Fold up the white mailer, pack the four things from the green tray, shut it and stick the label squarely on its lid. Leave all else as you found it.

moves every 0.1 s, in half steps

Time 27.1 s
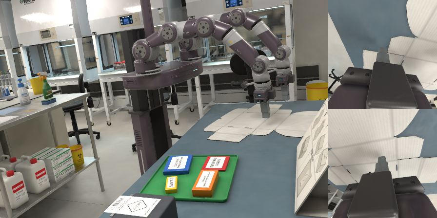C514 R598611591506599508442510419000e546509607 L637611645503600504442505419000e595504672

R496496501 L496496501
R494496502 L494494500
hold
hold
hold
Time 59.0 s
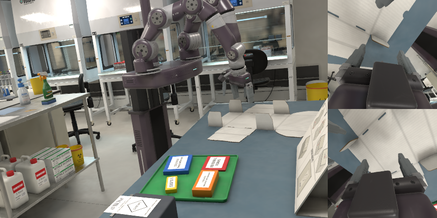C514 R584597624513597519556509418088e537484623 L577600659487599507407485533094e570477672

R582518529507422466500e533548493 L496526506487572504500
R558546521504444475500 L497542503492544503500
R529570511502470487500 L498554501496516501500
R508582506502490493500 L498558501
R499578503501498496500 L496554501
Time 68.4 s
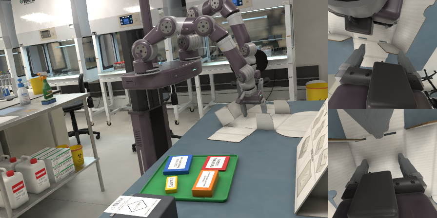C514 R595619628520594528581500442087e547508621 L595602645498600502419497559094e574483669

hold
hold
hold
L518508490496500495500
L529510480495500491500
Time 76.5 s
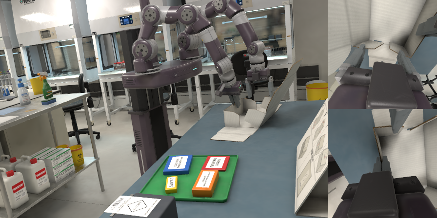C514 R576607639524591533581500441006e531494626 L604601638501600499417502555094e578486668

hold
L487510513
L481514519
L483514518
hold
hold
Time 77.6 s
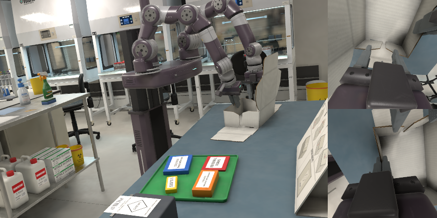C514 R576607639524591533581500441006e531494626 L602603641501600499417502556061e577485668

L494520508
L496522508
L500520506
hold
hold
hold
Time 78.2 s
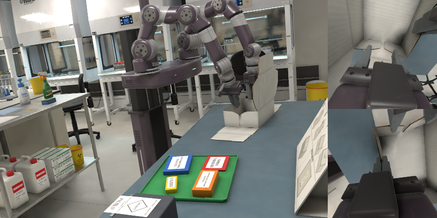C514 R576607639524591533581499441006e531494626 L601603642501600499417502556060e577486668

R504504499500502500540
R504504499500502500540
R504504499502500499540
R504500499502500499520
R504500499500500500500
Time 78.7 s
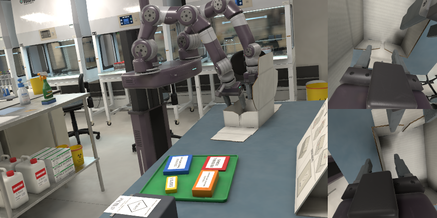C514 R576607639525591533581500441066e530495626 L601603642501600499417501556060e577486668

hold
R502480499
R501442496500502500500
R492430469499516504500
R472452423498538513500
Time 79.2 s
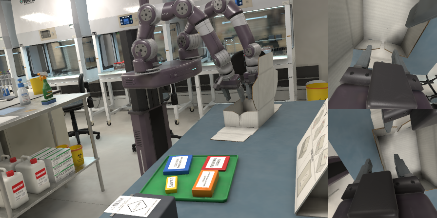C514 R576598636526591532578500437066e527487626 L601603642501600499417501556060e577486668

R458480388498556520500
R451494373496564520500
R448502372496564520500
R445504369497566522500
R448508372497564522500
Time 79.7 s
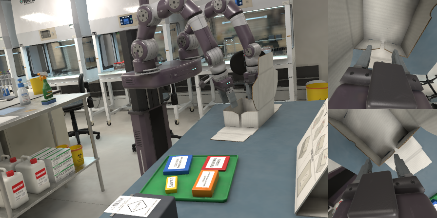C514 R562596602522596515529508405066e522480612 L601603642501600499417501556060e577486668

R448516370495564523500
R446528372494564521500
R446538377494564521500
R447544381496562520500
R447548381496562520500
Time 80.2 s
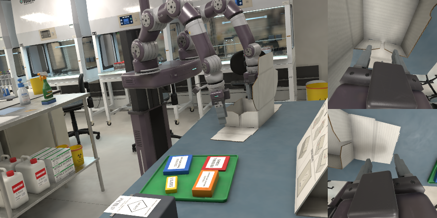C514 R549604570510599504473507404066e521485593 L601603642501600499417501556060e577486668

R452544390494556519500
R461536410495546516500
R473524439496532512500
R485512469
R497504491497506503500
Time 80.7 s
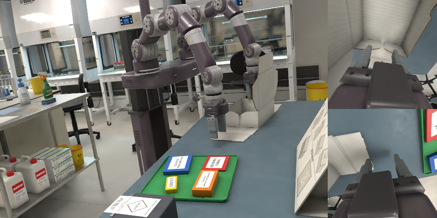C514 R541610553500600500446500416066e518495582 L601603642501600499417501555060e577486668

R501500497498502501500
hold
hold
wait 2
R504500501
R507500502
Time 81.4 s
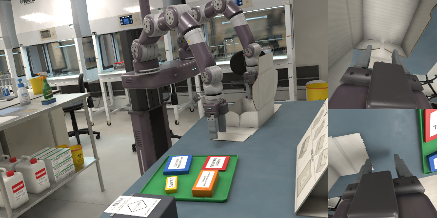C514 R541611552500600499445500416066e518496582 L601603642501600499417501555060e577486668

R507500502
hold
hold
R504522501
R508544499
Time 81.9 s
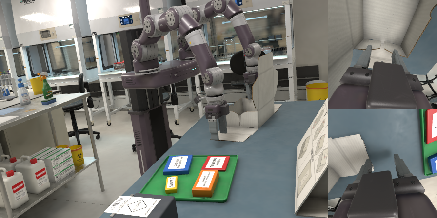C514 R542614553500600500445500416066e519497582 L601603642501600499417501555060e577486668

R508548499
R506538500501500502500
R504526501
R503516503500500500500
R503506503
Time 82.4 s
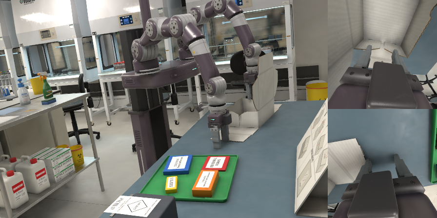C514 R543621552500600500445500416066e521505580 L601603642501600499417501555060e577486668

hold
R501502502
hold
R501502502
R504502505
R508502510
R509502514
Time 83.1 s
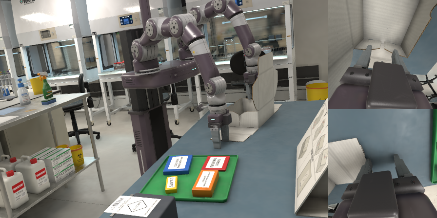C514 R544621553500600500445500416066e521505581 L601603642501600499417501555060e577486668

R511502513
hold
R507500508
R504492507
R505484509
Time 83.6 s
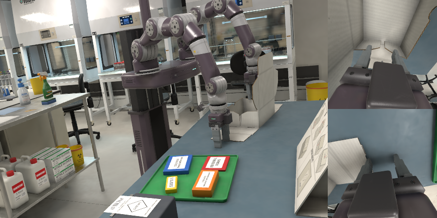C514 R544621554500600500445500416064e522504582 L601603641501600500417501555060e578486668

R507472508
R508466512
R511458515
R513458521
R518458528
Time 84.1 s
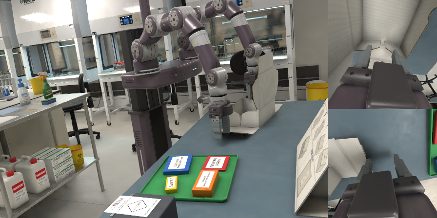C514 R546612556500600499445499416064e522497585 L601603641501600500417501555060e578486668

R518466528
R504486505
R485512480
R479536469
R481548475
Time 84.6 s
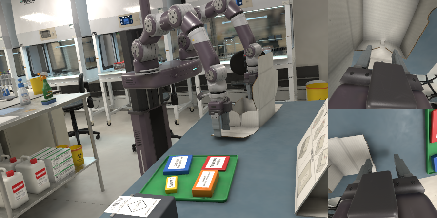C514 R545611555500600500445500416066e521496584 L601603641501600499417501555060e578486668

R489550487
R496544495
R500526500
R501510502
hold
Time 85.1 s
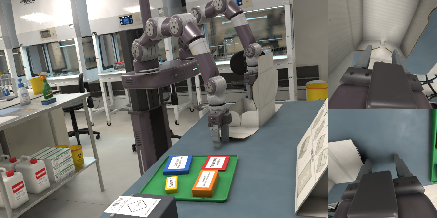C514 R543621552500600500445500416066e521504581 L601603641501600499417501555060e578486668

hold
hold
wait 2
R499496503
hold
R501498502
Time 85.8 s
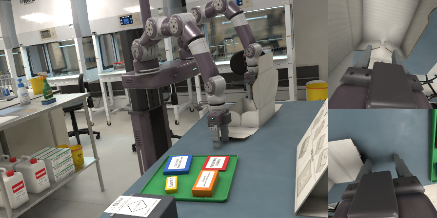C514 R543620552500600500445500416066e521504581 L601603641501600499417501555060e578486668

hold
hold
R508502512504500499500
R516502522507502496500
R517492524514502491500
R514478523524500483500
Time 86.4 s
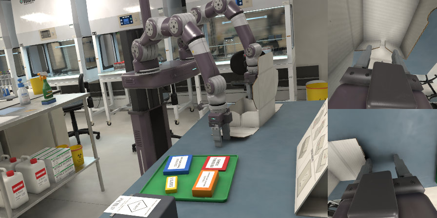C514 R545620556504600507445508417064e521504581 L601603641501600500417501555060e578486668

R518466530536500475500
R528458539544500468500
R536450549542500469500
R539444554534500476500
R543440559522502484500
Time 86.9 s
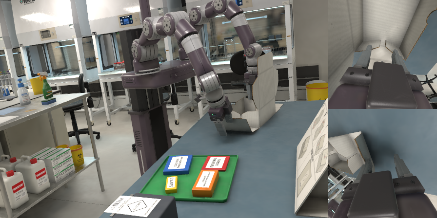C514 R551609565524590537451544425065e515502577 L601603641501600500417501555060e578486668

R545440563512502492500
R546444567505500496500
R549454570
R550472574
R553486575
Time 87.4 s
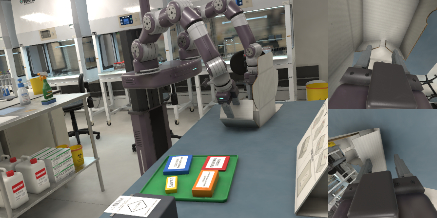C514 R564596584528587541452550428065e520491587 L601603641500600499417501555060e578486668

R550502572
R543516564499500503500
R535524554495500504500
R531526547491500505500
R526520540486500509500
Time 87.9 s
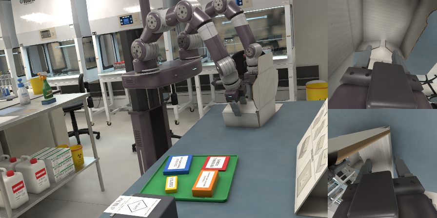C514 R573600597526589538451546426066e529491597 L601603641500600499417501555060e578486668

R522516535481500513500
R517518524478498516500
R510526516475498519500
R505534509473500520500
R499536504472500522500
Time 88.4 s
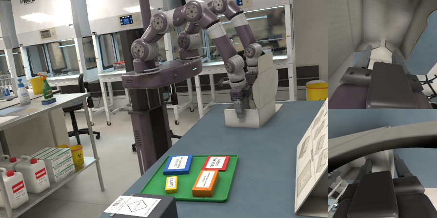C514 R577608603511598517445521419066e537492607 L601603641500600499417501555060e578486668

R485536501476498529500
R470534498484496539500
R453526503503498547500
R445516512521500550500
R454510513524500540500
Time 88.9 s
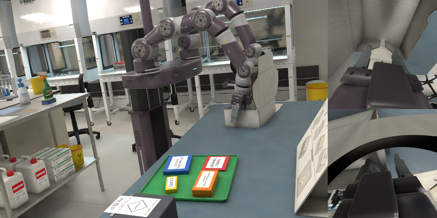C514 R567614604475595517444500417066e545502610 L601603641500600499417501555060e578486668

R470506510517500526500
R480506509513500519500
R482506508509500514500
R489504506
hold
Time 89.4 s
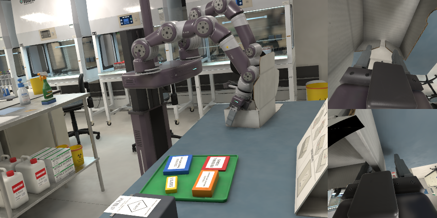C514 R563615605464590524444500417066e546509607 L601603641500600499417501555060e578486668

hold
R498500501
R498500501500500500460
R499500503498500501460
R499500503498502501460
R496500499498500501462
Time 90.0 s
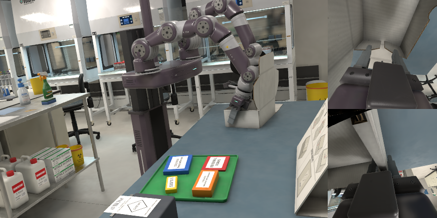C514 R563616605464590524444500417029e546509608 L601603641501600499417501555060e577486668

hold
hold
hold
R501508502
R501512504
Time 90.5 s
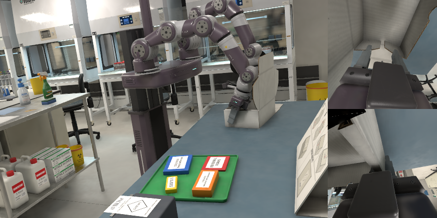C514 R563615605466590525444502417018e546508607 L601603641501600500417501555060e578486668

R501518504
R501520504
hold
R501520504497502503500
hold
hold
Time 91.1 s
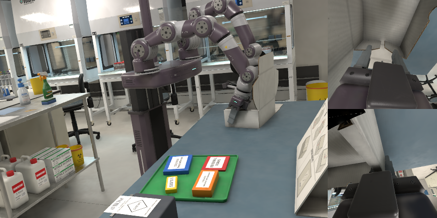C514 R563615605465590524444501417017e546509607 L601603641501600499417501555060e578486668

R502510506497502503510
R504502507497502503505
R504496505
hold
hold
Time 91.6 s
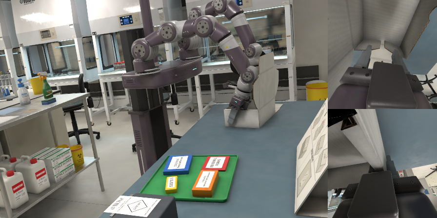C514 R563616605464590524444499417024e546509608 L601603641501600499417501555060e578486668

R501496502500500500497
hold
R501498502
hold
hold
R501500502499500503490
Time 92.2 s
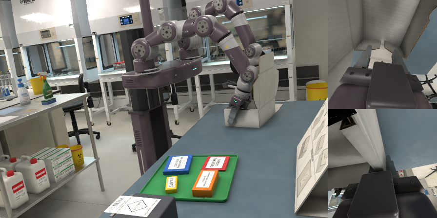C514 R563615605465590524444500417023e546508608 L601603641501600500417501555060e578486668

R501500502499500503490
R501500502499500503490
R499500498499500503490
R499500498499502503490
R499500498497502503491
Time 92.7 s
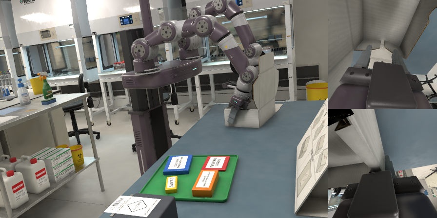C514 R563615605465591524444501417017e546508607 L601603641501600500417501555060e578486668

R500498500497502503491
R500498500499502503492
R500502500499502503492
R500508500
R500510500
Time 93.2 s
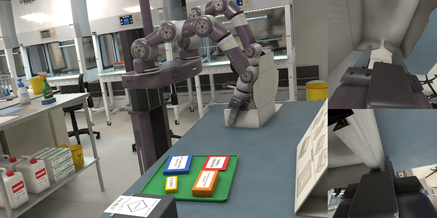C514 R563616605465591524444501417016e546509607 L601603641500600499417501555060e578486668

R501512502
R501514502
hold
hold
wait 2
R502504506499500503510
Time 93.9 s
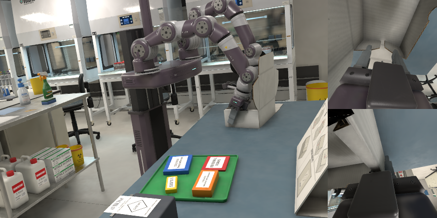C514 R563616605465591524444500417016e546509607 L601603641501600499417501555060e578486668

R504494507499500503506
R504492507
hold
hold
hold
hold
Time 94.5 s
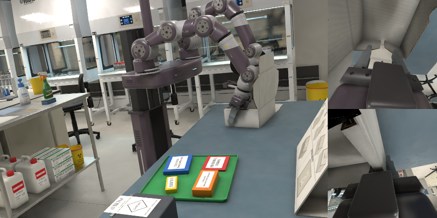C514 R563615605464590523444500417023e546508608 L601603641501600500417501555060e578486668

hold
R501498502500500500490
R501498502500500500490
R501500504500502500490
R501500504499502503491
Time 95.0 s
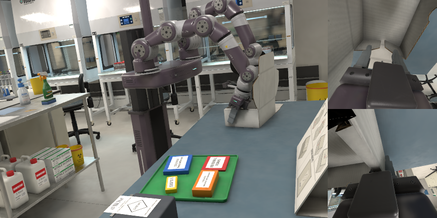C514 R563615605465590524444500417018e546508607 L601603641501600500417501555060e578486668

R503500503499500503491
R503498503499500503491
R501498502
R499498496
R496500495
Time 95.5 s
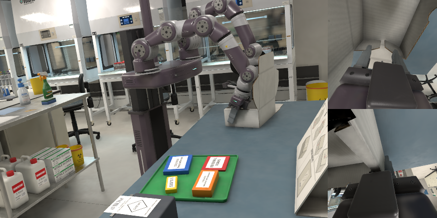C514 R563615605465590524444500417014e546508607 L601603641501600500417501555060e578486668

hold
R499500498499502503493
R499498498499502503493
R499500498500502500493
R499506498
R499510498
R499512498499502503500
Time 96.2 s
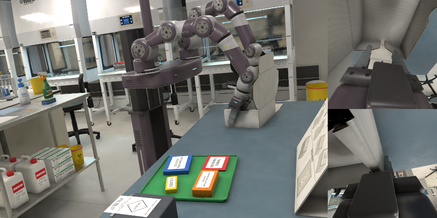C514 R562616604465590524444500417013e546509607 L601603641500600499417501555060e578486668

R500514500
hold
hold
R500514500500502500508
hold
